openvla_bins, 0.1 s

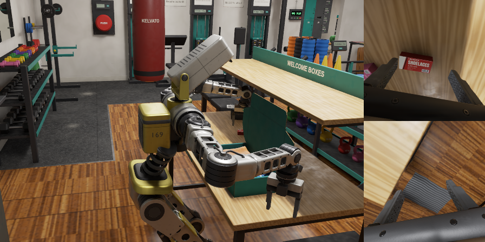R 344 306 1179, -2 94 33, 85 19 -48, 80. L 358 18 2022, -1 86 51, -99 -7 11, 97. Base. Camera 750, 2 -94 -33

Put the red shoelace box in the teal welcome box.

128 128 128 128 128 128 187 133 127 131 128 125 126 224 128 128 128
